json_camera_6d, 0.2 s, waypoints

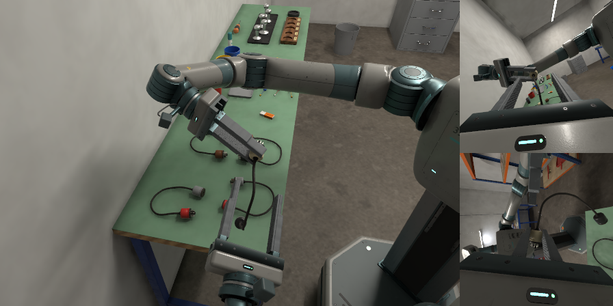R 58 3 715, 79 62 -2, -31 43 85, 31. L 55 84 646, 20 -80 57, 94 33 13, 80. Camera 829, -3 -73 -69
{"right": {"position": [0.058, 0.003, 0.715], "rotation": [-0.532, 0.660, -0.531, -0.313, 0.430, 0.847], "gripper": 0.031}, "left": {"position": [0.055, 0.084, 0.646], "rotation": [0.286, -0.505, -0.814, 0.937, 0.327, 0.126], "gripper": 0.080}}

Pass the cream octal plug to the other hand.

{"right": {"position": [0.069, 0.010, 0.705], "rotation": [-0.510, 0.645, -0.569, -0.287, 0.496, 0.820], "gripper": 0.021}, "left": {"position": [0.058, 0.073, 0.663], "rotation": [0.286, -0.501, -0.817, 0.937, 0.324, 0.129], "gripper": 0.080}}
